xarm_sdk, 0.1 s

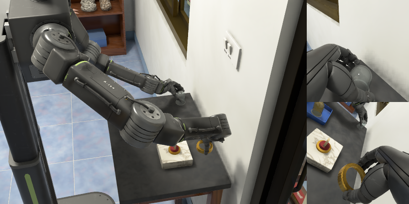R 528 -249 159, 0 0 -100, 23 97 0, 49, tips 13 9 105, 17 71 105, 4 70 105, -11 62 102, -23 65 92. L 584 201 42, 66 -28 -70, -39 -92 0, 60, tips 13 -3 104, 18 -75 105, 3 -75 105, -11 -76 102, -23 -77 91. Base. Camera 127 -1109 1088, 19 76 -62, 97 -24 0
right.set_servo_cartesian([527.7, -249.2, 159.3, -179.9, 0.2, 166.9])
right.set_gripper_position(516)
right.move_thumb(13.5, 8.8, 104.5)
right.move_index(16.7, 70.9, 105.2)
right.move_middle(3.8, 69.7, 105.3)
right.move_ring(-10.6, 62.3, 102.1)
right.move_little(-23.2, 64.7, 91.7)
left.set_servo_cartesian([584.4, 201.2, 41.7, -179.8, -45.5, -23.1])
left.set_gripper_position(634)
left.move_thumb(12.8, -2.6, 104.5)
left.move_index(18.0, -75.2, 105.2)
left.move_middle(3.1, -75.4, 105.5)
left.move_ring(-11.0, -76.1, 102.4)
left.move_little(-23.2, -77.2, 90.9)
base.move(0.0, 0.0, 0.0)

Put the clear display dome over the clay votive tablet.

right.set_servo_cartesian([527.7, -249.2, 159.5, -179.9, 0.2, 166.9])
right.set_gripper_position(360)
right.move_thumb(14.1, 43.7, 95.5)
right.move_index(16.9, 49.3, 101.8)
right.move_middle(4.6, 56.8, 102.3)
right.move_ring(-10.4, 61.3, 101.9)
right.move_little(-23.2, 64.6, 91.7)
left.set_servo_cartesian([584.7, 201.0, 41.4, -179.8, -45.5, -23.1])
left.set_gripper_position(622)
left.move_thumb(12.8, -4.1, 104.5)
left.move_index(18.0, -73.2, 105.2)
left.move_middle(3.1, -74.8, 105.5)
left.move_ring(-11.0, -75.2, 102.4)
left.move_little(-23.2, -75.9, 91.5)
base.move(-0.1, 0.0, 0.0)
